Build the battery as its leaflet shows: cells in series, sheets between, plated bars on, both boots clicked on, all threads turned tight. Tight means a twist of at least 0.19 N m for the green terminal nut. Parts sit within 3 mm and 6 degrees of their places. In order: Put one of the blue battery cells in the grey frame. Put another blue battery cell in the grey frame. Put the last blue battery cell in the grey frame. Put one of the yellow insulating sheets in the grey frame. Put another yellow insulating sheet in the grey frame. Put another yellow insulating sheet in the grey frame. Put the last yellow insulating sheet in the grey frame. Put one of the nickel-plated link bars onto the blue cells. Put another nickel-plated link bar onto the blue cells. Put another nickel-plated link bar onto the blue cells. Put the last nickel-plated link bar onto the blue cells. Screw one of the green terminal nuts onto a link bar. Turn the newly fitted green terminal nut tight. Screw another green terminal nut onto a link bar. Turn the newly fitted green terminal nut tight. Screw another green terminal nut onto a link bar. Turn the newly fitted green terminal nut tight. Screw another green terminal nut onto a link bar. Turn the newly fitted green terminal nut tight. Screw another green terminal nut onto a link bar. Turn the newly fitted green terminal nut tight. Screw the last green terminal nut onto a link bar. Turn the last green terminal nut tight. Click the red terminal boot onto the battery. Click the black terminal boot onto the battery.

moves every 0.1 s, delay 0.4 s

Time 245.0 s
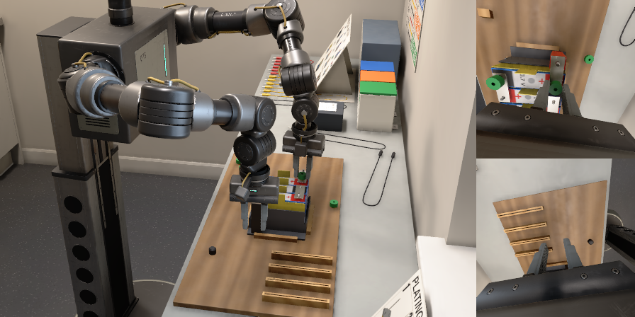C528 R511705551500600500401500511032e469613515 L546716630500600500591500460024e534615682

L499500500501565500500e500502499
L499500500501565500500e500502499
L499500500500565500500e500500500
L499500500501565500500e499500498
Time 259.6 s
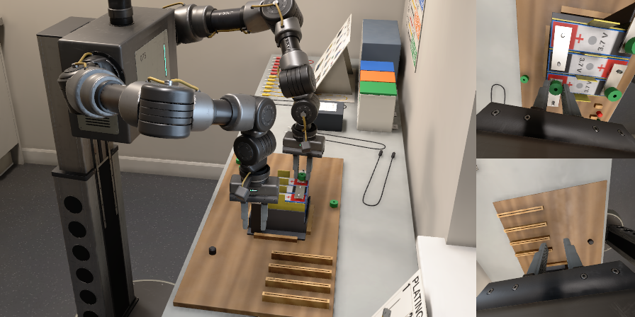C528 R511705552500600500401500511032e469613515 L546717630500600500404500527023e532612680

hold
hold
hold
L500496500500498500500
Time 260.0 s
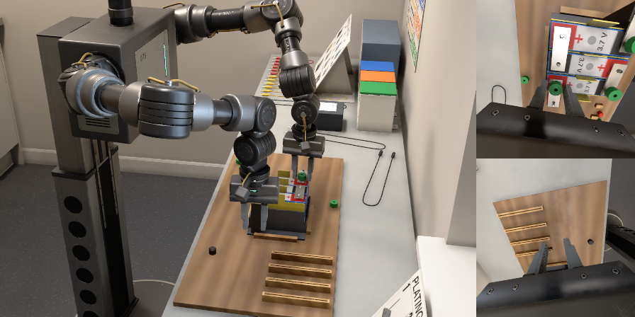C528 R511705551500600500401500511032e469613515 L546717630500600500404500529031e532612680

L501491500500495500507
L503485501500487500500
L506481502500478500500
L512480504500466500500
L517483505499456500500
L521490507500449500500
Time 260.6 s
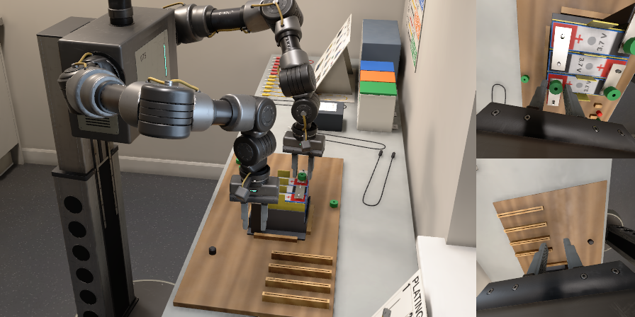C528 R512705551500600500401500511032e469613515 L547716630500600500404500526031e532611680

L523497507500447500500
L524504508500446500500
L525510508500445500500
L525516508500445500500
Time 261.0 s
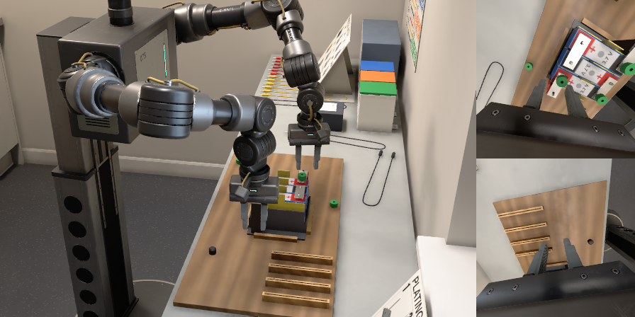C528 R511705551500600500401500511032e469613515 L551709631500600500401500485038e533609684

L525522508500444500500
L523531507500447500500
L520539506500450500500
L515542504500458499500
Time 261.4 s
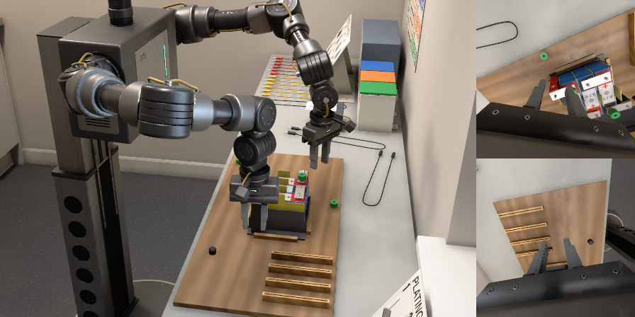C528 R511705551500600500401500511032e469613515 L560709634500600499435500424038e535616686

L511539503500467499500
L506528502500479499500
L503518501500489500500
hold
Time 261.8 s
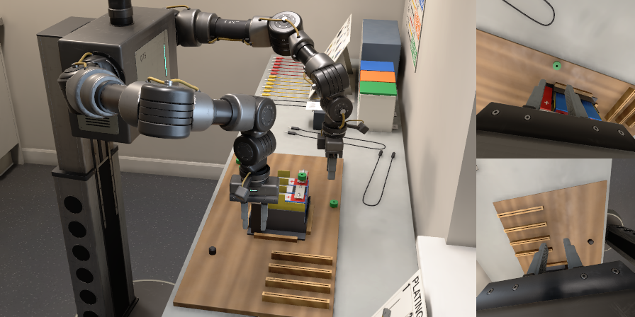C528 R512705551500600500401500511032e469613515 L569720637500600499502499400038e536629684

L500503500
hold
hold
L501506498
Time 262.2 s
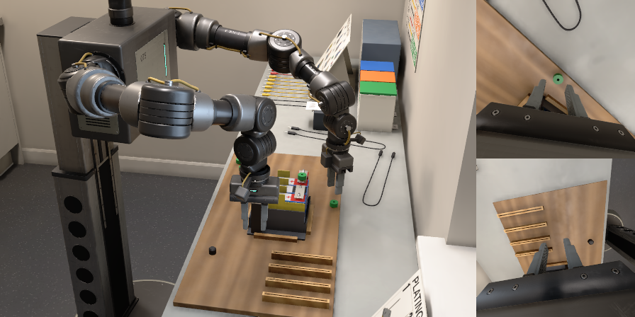C528 R512705551500600500401500511032e469613515 L572732638500600500534500406038e534640681

L501513497
L500522496
L500526496501500499500
L500523498
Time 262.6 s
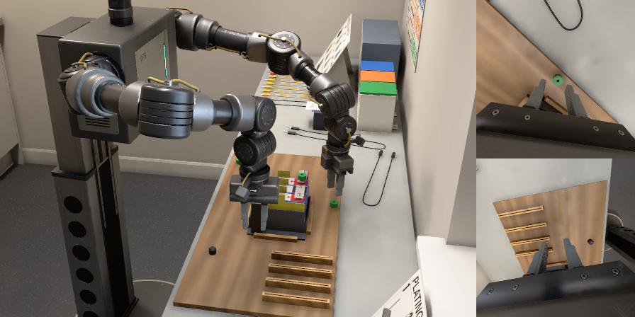C528 R512705551500600500401500511032e469613515 L572733638500600500535500406038e534641681

L500515499
L501507500
hold
hold
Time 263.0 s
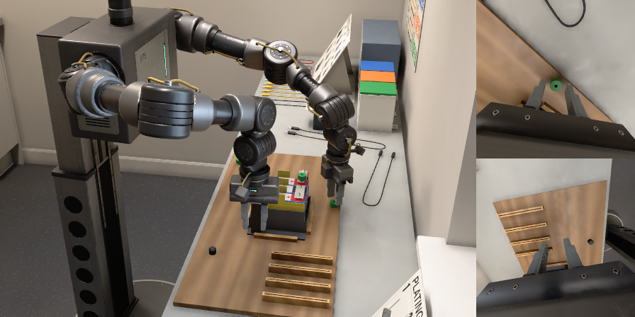C528 R512705551500600500401500511032e469613515 L572741636500600500535500406038e532646676

hold
L500499500500500500462
hold
hold
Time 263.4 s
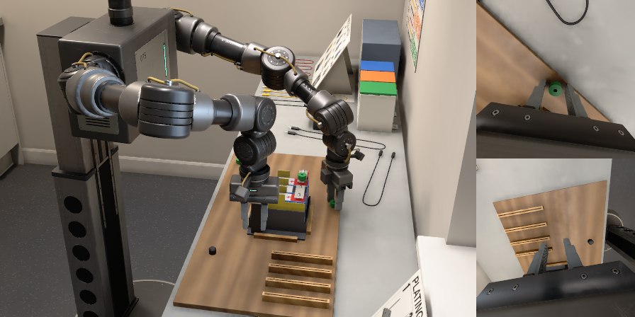C528 R512705551500600500401500511032e469613515 L572744636501600500535500406038e530650674

hold
hold
hold
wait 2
L500496500500499500500
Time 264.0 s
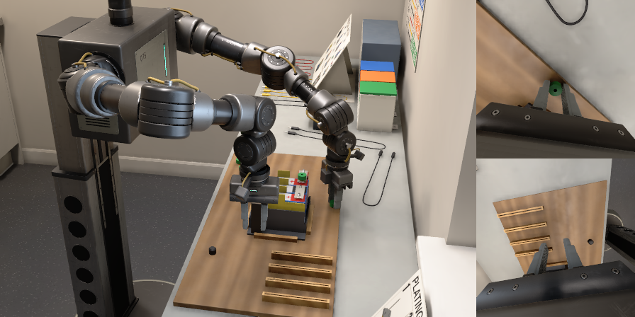C528 R512705551500600500401500511032e469613515 L572744636501600500535500406024e530650674

L499490500500497500500
L498478499500492500500
L495467498500486500500
L493455496500477500500
L488449494500468501500e508462513
L483448491500458501500e506458509
L478452489500452501500e503456505
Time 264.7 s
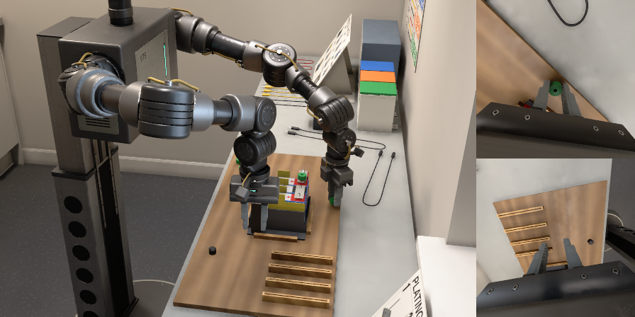C528 R512705551500600500401500511032e469613515 L572741636501600501539500408024e531647675

L475461487500448501500e499459501
L474470485500446501500e496467495
L471483485500444501500e496480495
L472487484500444501500e496485495
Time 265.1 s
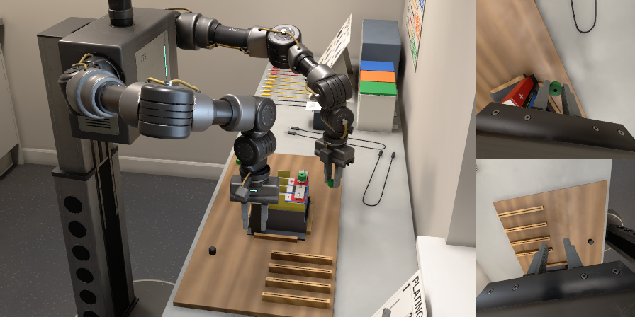C528 R512705551500600500401500511032e469614515 L568722634501600500572500430024e535634681

L473495485500444501500e496491493
L475499486500445501500e496496492
L478504488500449501500e497500493
L481507489500454501500e498505494
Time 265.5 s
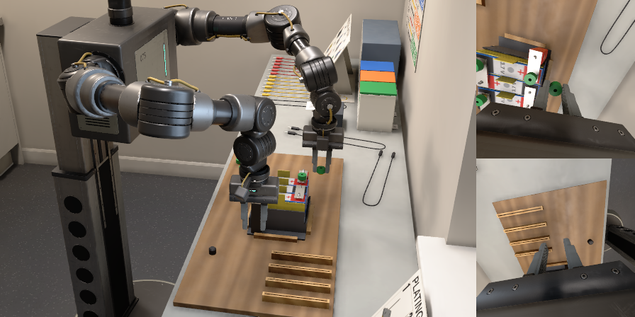C528 R511705551500600500401500511032e469613515 L558710628500600500600500495024e534621680

L487508492500464500500e499509495
L491509495500474500500e500511497
L496506498500484500500
L497505499500491500500
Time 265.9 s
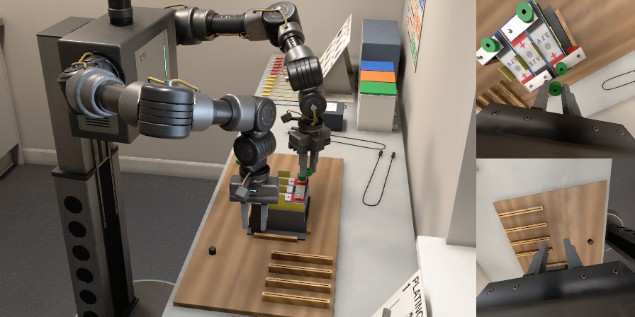C528 R511705551500600500401500511032e469613515 L548709622499600500578500562024e532619677

hold
hold
hold
hold
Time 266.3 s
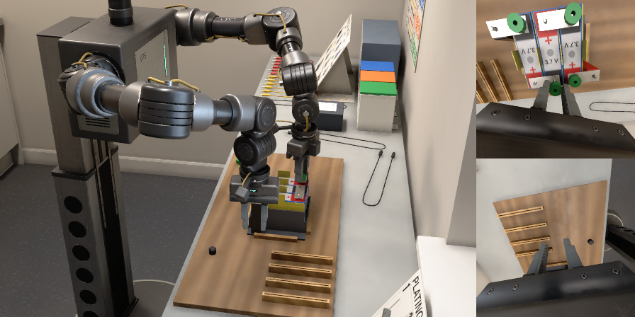C528 R512705551500600500401500511032e469613515 L545712620499600500549500587024e532622676

hold
L500500500
L500501499
L500503499
L500504499
L500505500
L499505500
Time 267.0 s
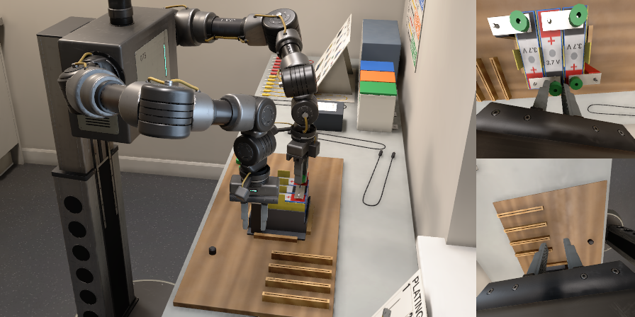C528 R512705551500600500401500511032e469613515 L544713620499600500546500589024e532623676

L499506500
L500506500
L500505500
L500500500
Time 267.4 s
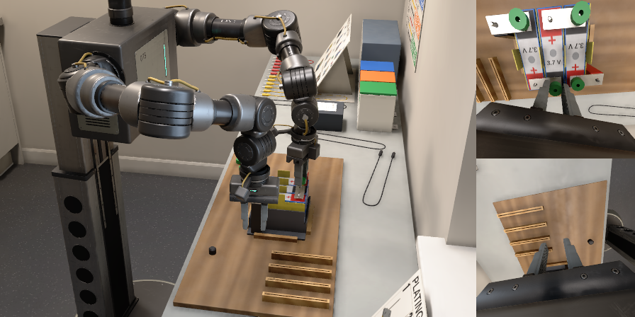C528 R511705551500600500401500511032e469613515 L544715619499600500546500589024e532624675

hold
hold
hold
hold
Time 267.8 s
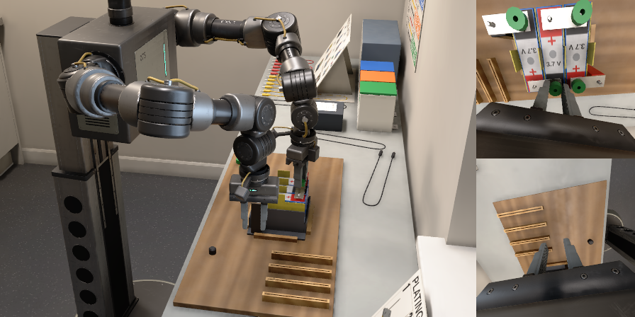C528 R511705552500600500401500511032e469613515 L544716619499600500546500589024e532625675

hold
L500500500500503500500
L501500500499517500500
L501500501499535499500
L501500501499549499500
L501500500499558499500e497485497
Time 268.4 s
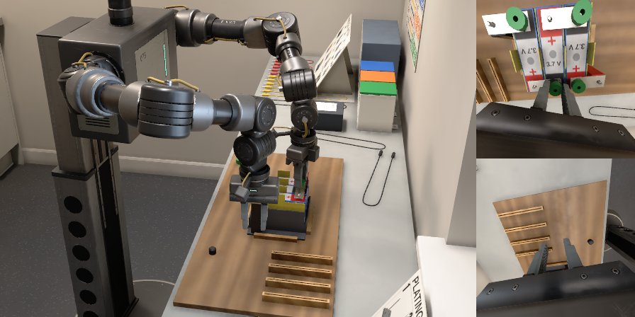C528 R511705551500600500401500511032e469613515 L544716619499600500546500589024e532625675

L501500500500561499500
L501500500499562499500
L501500500499563500500e494483493
L501500500500563499500e495486495
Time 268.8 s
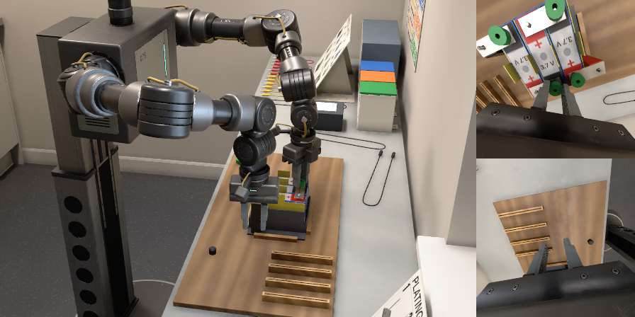C528 R511705551500600500401500511032e469613515 L544716619500600500577500564024e532623675

L501500500500563499500e497494496
L501500499500562499500e499499499
L501500499499562499500e500501499
L501500499499562499500e500501499
